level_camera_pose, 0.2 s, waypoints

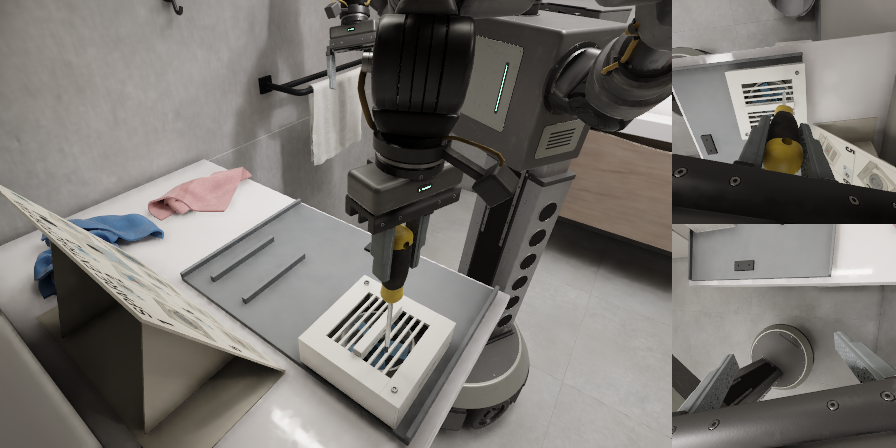R 48 254 919, 4 90 -43, -91 20 35, 110. L 67 285 320, 0 100 -1, -84 -1 -54, 31. Base. Camera 527, 0 59 81, 100 0 0
R512563480504590457409520535110 L517571330500600499416499446031 B500500500

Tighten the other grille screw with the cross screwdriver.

L513571352501600500486500401022
